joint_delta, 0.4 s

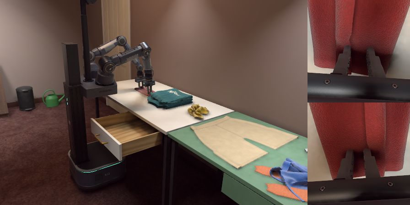R joints 1 69 15 82 -59 41 -35, 545 -87 804, 9 0 -100, 99 -5 9, 17. L joints -18 70 -16 80 -10 30 -73, 558 92 805, 9 -1 -100, -99 5 -9, 26. Torso joints 589. Base. Camera -679 -1948 1491, 53 78 -33, 83 -56 2

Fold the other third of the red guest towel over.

R505509507472509514478528 L507509504471500519495518
